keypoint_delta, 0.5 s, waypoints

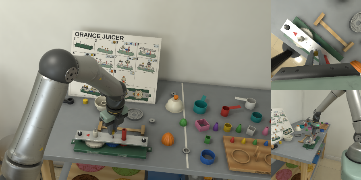R -48 894 932, -6 99 8, 76 -1 64, 15. Base. Camera 990, 3 59 81, 100 -5 0

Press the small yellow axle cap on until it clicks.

R501515499507501506495501496
